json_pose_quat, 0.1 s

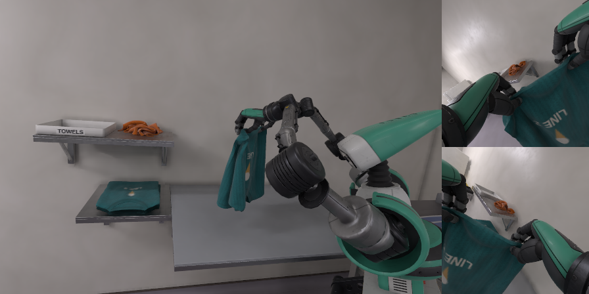R 561 -93 1244, 47 16 -87, 88 1 48, 3, tips 15 42 123, 24 59 126, 4 62 126, -12 57 120, -28 54 109. L 556 59 1243, 49 -15 -86, -86 8 -50, 0, tips 20 -44 122, 15 -61 126, 3 -56 125, -12 -50 122, -28 -52 109. Base. Camera 130 894 1354, 52 -83 -19, -83 -54 9
{"right": {"position": [0.561, -0.093, 1.244], "rotation": [0.119, 0.667, 0.699, 0.228], "gripper": 0.003, "thumb": [0.015, 0.042, 0.123], "index": [0.024, 0.059, 0.126], "middle": [0.004, 0.062, 0.126], "ring": [-0.012, 0.057, 0.120], "little": [-0.028, 0.054, 0.109]}, "left": {"position": [0.556, 0.059, 1.243], "rotation": [0.140, -0.639, 0.722, -0.225], "gripper": 0.000, "thumb": [0.020, -0.044, 0.122], "index": [0.015, -0.061, 0.126], "middle": [0.003, -0.056, 0.125], "ring": [-0.012, -0.050, 0.122], "little": [-0.028, -0.052, 0.109]}, "base": [0.000, 0.000, 0.000]}

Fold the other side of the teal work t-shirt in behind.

{"right": {"position": [0.559, -0.088, 1.244], "rotation": [0.126, 0.659, 0.705, 0.231], "gripper": 0.000, "thumb": [0.019, 0.069, 0.108], "index": [0.020, 0.039, 0.118], "middle": [0.004, 0.050, 0.121], "ring": [-0.012, 0.057, 0.121], "little": [-0.027, 0.054, 0.109]}, "left": {"position": [0.555, 0.065, 1.242], "rotation": [0.146, -0.613, 0.744, -0.222], "thumb": [0.020, -0.071, 0.108], "index": [0.019, -0.037, 0.117], "middle": [0.004, -0.046, 0.121], "ring": [-0.012, -0.050, 0.121]}}
